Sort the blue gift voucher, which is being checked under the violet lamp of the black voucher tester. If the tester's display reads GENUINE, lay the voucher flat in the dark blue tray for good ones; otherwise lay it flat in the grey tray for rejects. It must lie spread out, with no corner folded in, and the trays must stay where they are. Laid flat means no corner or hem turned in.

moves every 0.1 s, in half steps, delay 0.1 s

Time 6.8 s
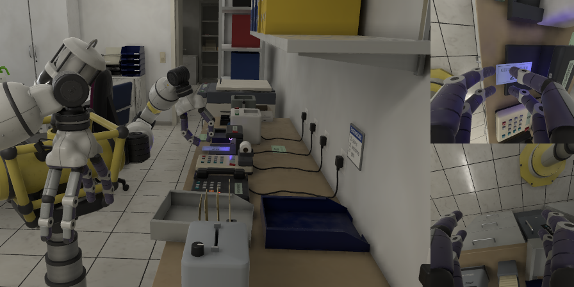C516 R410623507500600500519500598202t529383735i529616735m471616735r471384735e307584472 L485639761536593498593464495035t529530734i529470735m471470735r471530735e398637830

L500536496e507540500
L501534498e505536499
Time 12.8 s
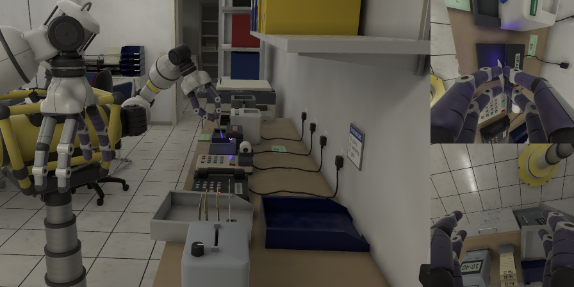C516 R410589507500600499519501598202t529383735i529616735m471616735r471384735e307553475 L499606759550587497587450496000t530512736i529488736m471489736r471512737e396604834

R500468500e500468500 L500466500e499464502
R500464500e500464500 L500464500e499460502
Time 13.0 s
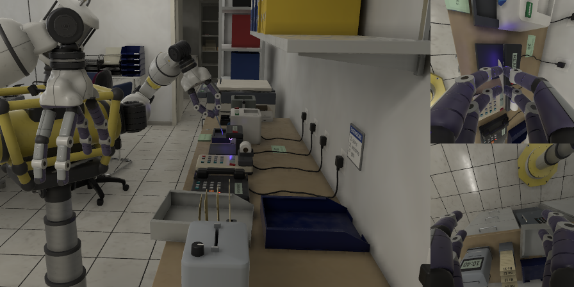C516 R410585507500600499519501598202t529383735i529616735m471616735r471384735e307549475 L499602759550587497587450496000t529512736i529488736m471489736r471512737e396600834

R500460500500500500500e500460500 L500460500501500498500e497456501
R500454500e502456501 L500456500e499452502
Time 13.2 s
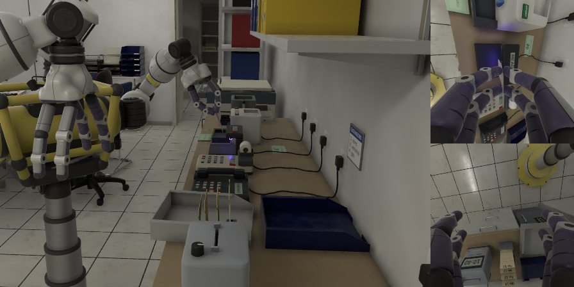C516 R410582507500600499519501598202t529383735i529616735m471616735r471384735e307546475 L499599759550587497587450496000t529512736i529488736m471489736r471512737e396596834

R500458500e502458501 L500458500e499454502
R501458498e502458501 L500456500e499454502
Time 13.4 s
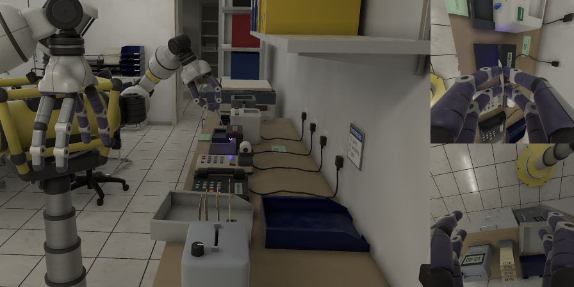C516 R410577507500600500519500598202t529383735i529616735m471616735r471384735e307541475 L499594759550587498586450496000t529512736i529488736m471489736r471512737e396590834

R501460498e502462501 L500460500e499456502
R500464500e501466498 L501464498e497460501
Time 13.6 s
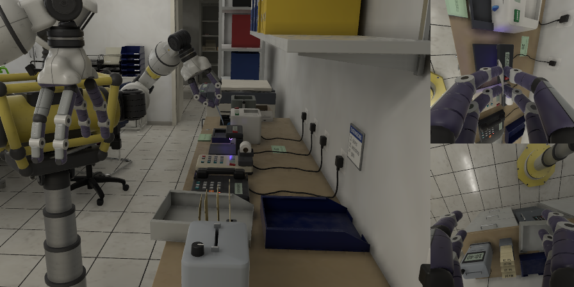C516 R410572507500600499519501598202t529383735i529616735m471616735r471384735e307537475 L499589759550587498586450496000t529512736i529488736m471489736r471512737e396586834

R500474500e499472497 L500474500e497468501
R500486500e499482497 L500484500e497482501
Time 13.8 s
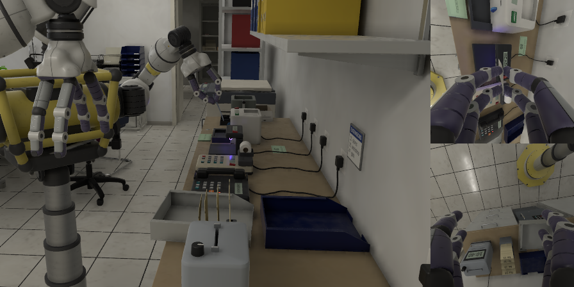C516 R410568507500600500519500598202t529383735i529616735m471616735r471384735e307533475 L499585759550587498586450496000t529512736i529488736m471489736r471512737e395581834

R500496500
hold
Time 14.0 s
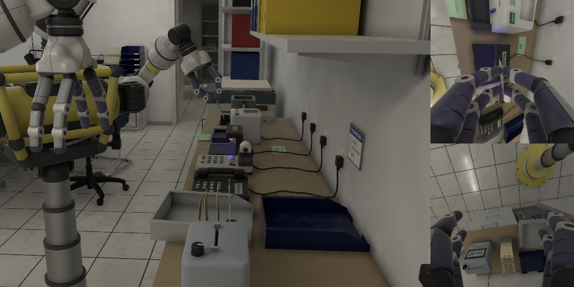C516 R410567507500600499519501598202t529383735i529616735m471616735r471384735e307531475 L499583759550587498587450496000t529512736i529488736m471489736r471512737e395579834

hold
hold
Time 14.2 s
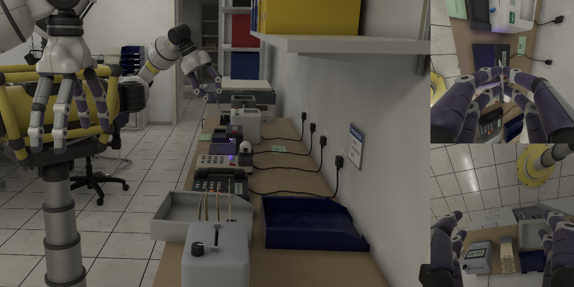C516 R410567507500600499519501598202t529383735i529616735m471616735r471384735e307531475 L499583759550587498586450496000t529512736i529488736m471489736r471512737e395579834

hold
hold
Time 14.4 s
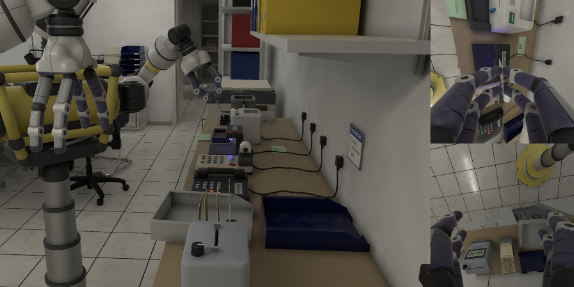C516 R410567507500600499519501598202t529383735i529616735m471616735r471384735e307531475 L499583759550586498586450496000t529512736i529488736m471489736r471512737e395579834

hold
hold
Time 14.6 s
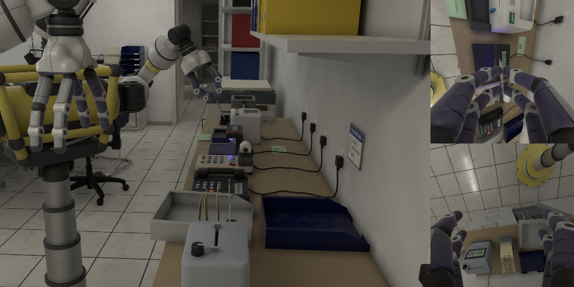C516 R410567507500600499519501598202t529383735i529616735m471616735r471384735e307531475 L499583759550586498586450496000t529512736i529488736m471489736r471512737e395579834

hold
hold
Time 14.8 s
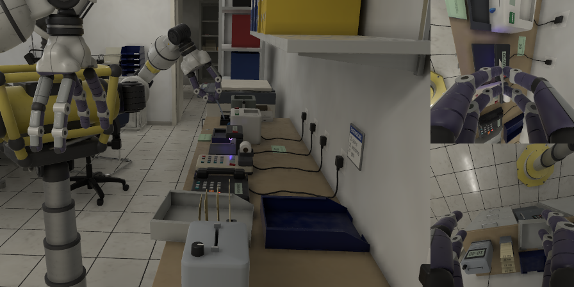C516 R410567507500600499519501598202t529383735i529616735m471616735r471384735e307531475 L499583759550586497586450496000t529512736i529488736m471489736r471512737e395579834

hold
hold
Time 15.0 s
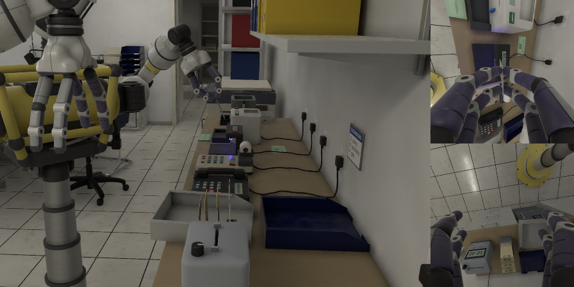C516 R410567507500600499519501598202t529383735i529616735m471616735r471384735e307531475 L499583759550586497586450496000t529512736i529488736m471489736r471512737e395579834

hold
hold
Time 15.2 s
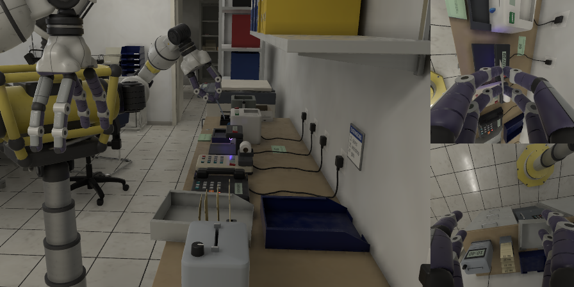C516 R410567507500600499519501598202t529383735i529616735m471616735r471384735e307531475 L499583759550586497586450496000t529512736i529488736m471489736r471512737e395579834

hold
hold
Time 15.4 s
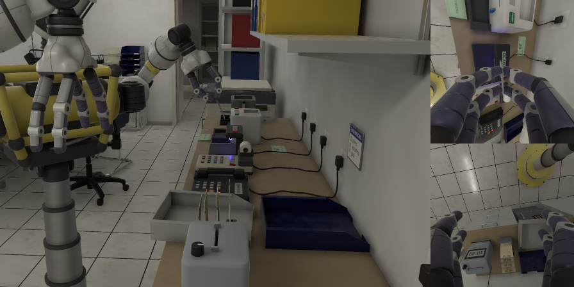C516 R410567507500600499519501598202t529383735i529616735m471616735r471384735e307531475 L499583759550586498586450496000t529512736i529488736m471489736r471512737e395579834

hold
hold
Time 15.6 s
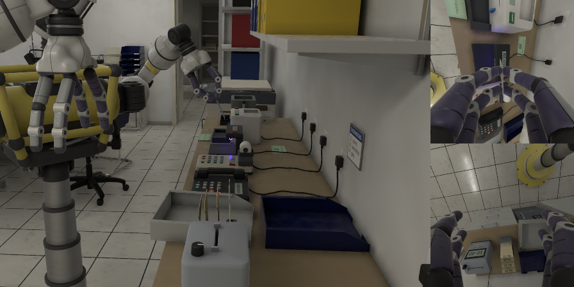C516 R410567507500600499519501598202t529383735i529616735m471616735r471384735e307531475 L499583759550586498586450496000t529512736i529488736m471489736r471512737e395579834

hold
hold
hold
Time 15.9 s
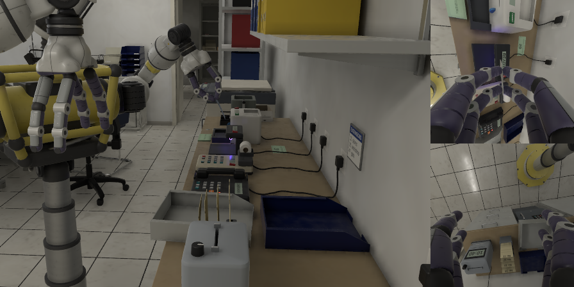C516 R410567507500600499519501598202t529383735i529616735m471616735r471384735e307531475 L499583759550586498586450496000t529512736i529488736m471489736r471512737e395579834

hold
hold
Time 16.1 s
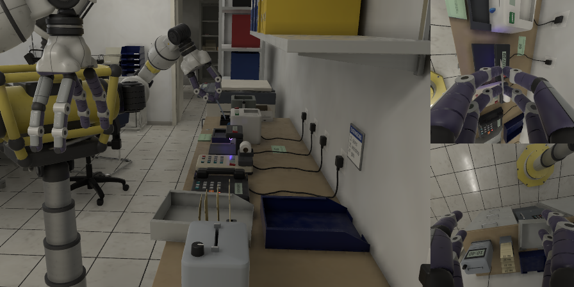C516 R410567507500600499519501598202t529383735i529616735m471616735r471384735e307531475 L499583759550586498586450496000t529512736i529488736m471489736r471512737e395579834

hold
hold
hold
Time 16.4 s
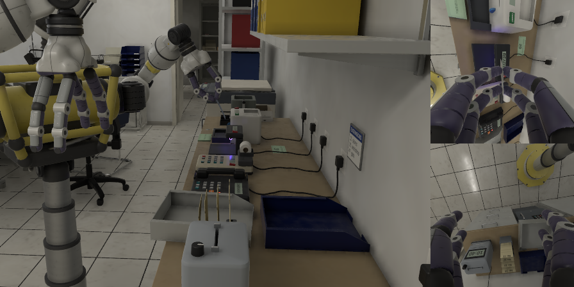C516 R410567507500600499519501598202t529383735i529616735m471616735r471384735e307531475 L499583759550586498586450496000t529512736i529488736m471489736r471512737e395579834

hold
hold
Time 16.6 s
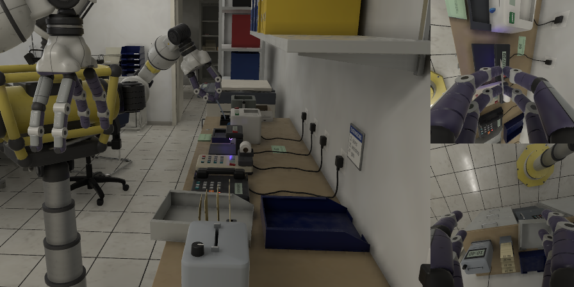C516 R410567507500600499519501598202t529383735i529616735m471616735r471384735e307531475 L499583759550586498586450496000t529512736i529488736m471489736r471512737e395579834

hold
hold
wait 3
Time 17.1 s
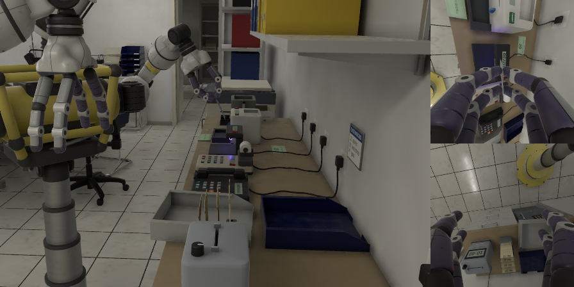C516 R410567507500600499519501598202t529383735i529616735m471616735r471384735e307531475 L499583759550586497586450496000t529512736i529488736m471489736r471512737e395579834

hold
hold
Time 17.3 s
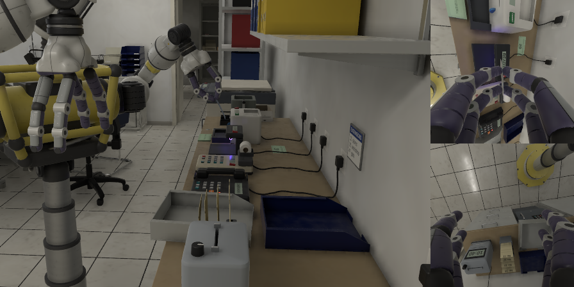C516 R410567507500600499519501598202t529383735i529616735m471616735r471384735e307531475 L499583759550586497586450496000t529512736i529488736m471489736r471512737e395579834

hold
hold
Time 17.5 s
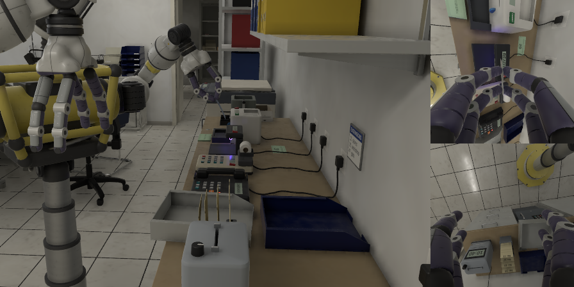C516 R410567507500600499519501598202t529383735i529616735m471616735r471384735e307531475 L499583759550586497586450496000t529512736i529488736m471489736r471512737e395579834

hold
hold
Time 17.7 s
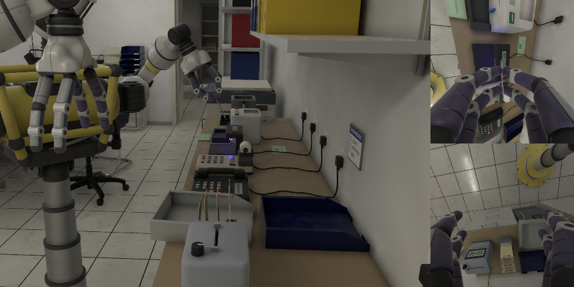C516 R410567507500600499519501598202t529383735i529616735m471616735r471384735e307531475 L499583759550586497586450496000t529512736i529488736m471489736r471512737e395579834

hold
hold
hold
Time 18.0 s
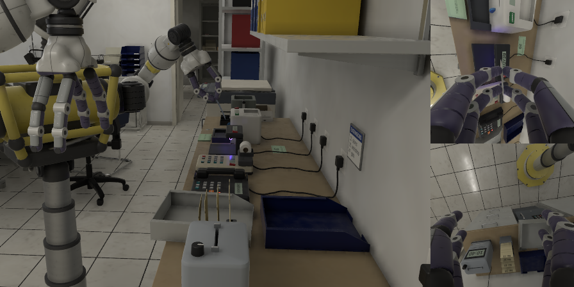C516 R410567507500600499519501598202t529383735i529616735m471616735r471384735e307531475 L499583759550586497586450496000t529512736i529488736m471489736r471512737e395579834

hold
hold
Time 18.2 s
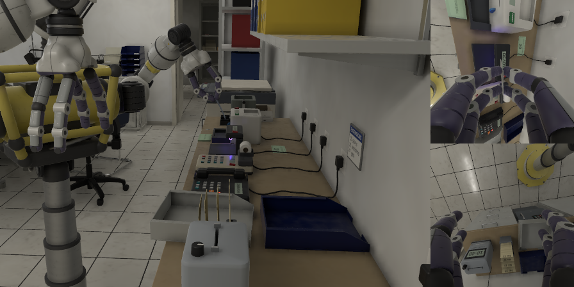C516 R410567507500600499519501598202t529383735i529616735m471616735r471384735e307531475 L499583759550586497586450496000t529512736i529488736m471489736r471512737e395579834

hold
hold
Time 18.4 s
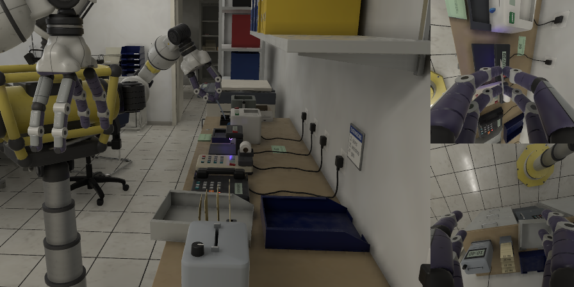C516 R410567507500600499519501598202t529383735i529616735m471616735r471384735e307531475 L499583759550586497586450496000t529512736i529488736m471489736r471512737e395579834

hold
hold
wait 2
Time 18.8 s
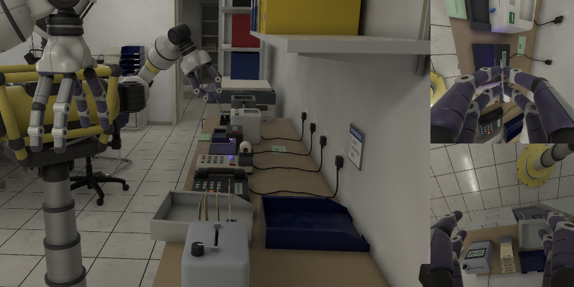C516 R410567507500600499519501598202t529383735i529616735m471616735r471384735e307531475 L499583759550586497586450496000t529512736i529488736m471489736r471512737e395579834

hold
hold
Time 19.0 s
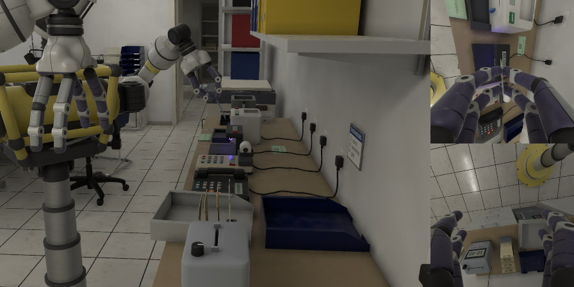C516 R410567507500600499519501598202t529383735i529616735m471616735r471384735e307531475 L499583759550586497586450496000t529512736i529488736m471489736r471512737e395579834

hold
hold
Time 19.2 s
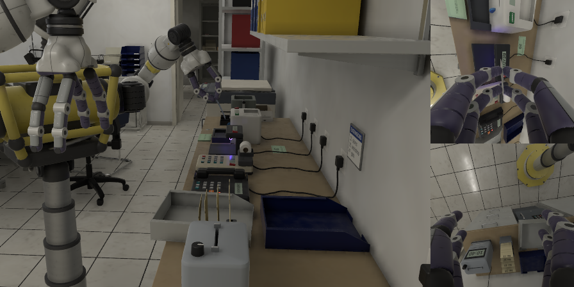C516 R410567507500600499519501598202t529383735i529616735m471616735r471384735e307531475 L499583759550586497586450496000t529512736i529487736m471489736r471512737e395579834

hold
hold
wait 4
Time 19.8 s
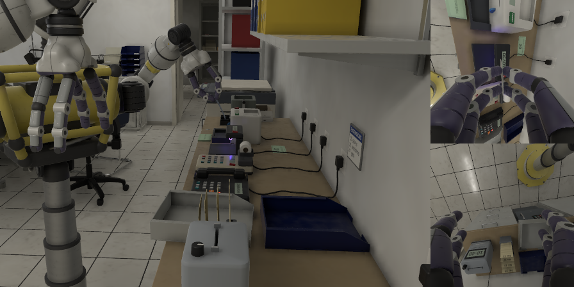C516 R410567507500600499519501598202t529383735i529616735m471616735r471384735e307531475 L499583759550586497586450496000t529512736i529487736m471489736r471512737e395579834

hold
hold
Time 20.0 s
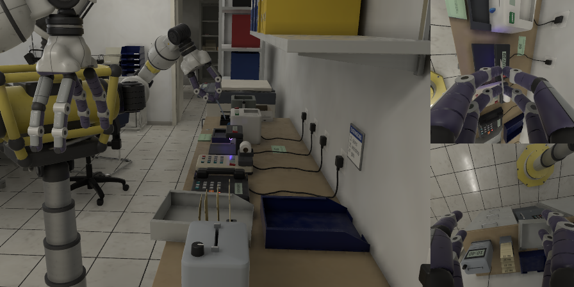C516 R410567507500600499519501598202t529383735i529616735m471616735r471384735e307531475 L499583759550586497586450496000t529512736i529487736m471489736r471512737e395579834

hold
hold
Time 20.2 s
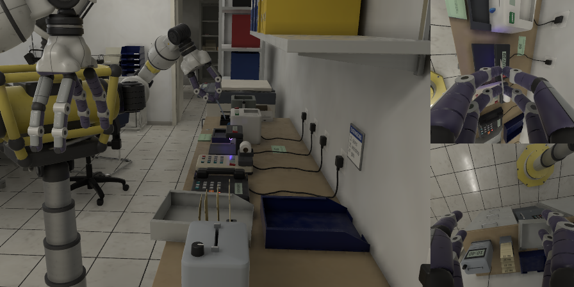C516 R410567507500600499519501598202t529383735i529616735m471616735r471384735e307531475 L499583759550586497586450496000t529512736i529487736m471489736r471512737e395579834

hold
hold
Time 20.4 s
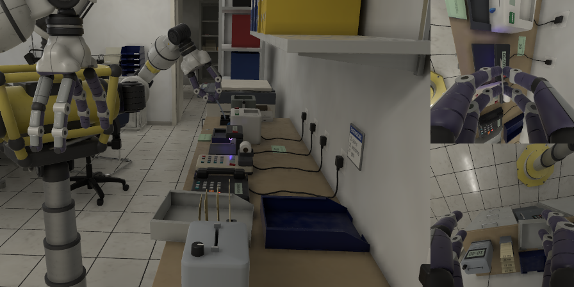C516 R410567507500600499519501598202t529383735i529616735m471616735r471384735e307531475 L499583759550586498586450496000t529512736i529487736m471489736r471512737e395579834

hold
hold
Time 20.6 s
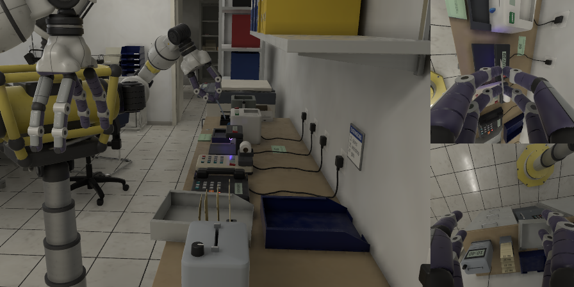C516 R410567507500600499519501598202t529383735i529616735m471616735r471384735e307531475 L499583759550586498586450496000t529512736i529487736m471489736r471512737e395579834

hold
hold
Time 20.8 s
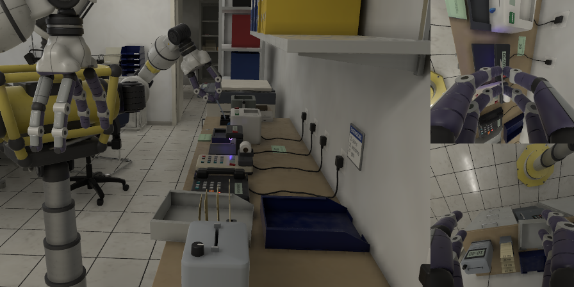C516 R410567507500600499519501598202t529383735i529616735m471616735r471384735e307531475 L499583759550586498586450496000t529512736i529487736m471489736r471512737e395579834

hold
hold
hold
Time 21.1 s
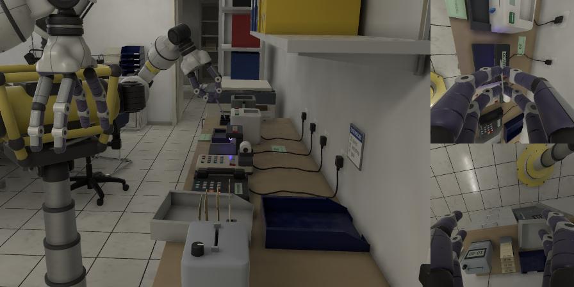C516 R410567507500600499519501598202t529383735i529616735m471616735r471384735e307531475 L499583759550586497586450496000t529512736i529487736m471489736r471512737e395579834

hold
hold
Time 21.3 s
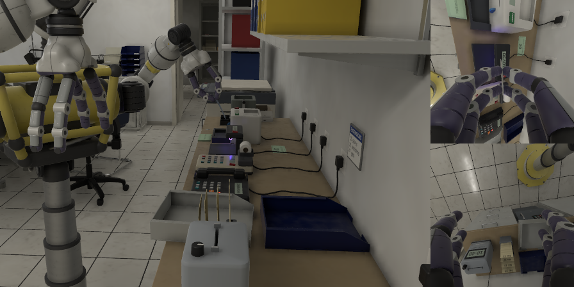C516 R410567507500600499519501598202t529383735i529616735m471616735r471384735e307531475 L499583759550586498586450496000t529512736i529487736m471489736r471512737e395579834

hold
hold
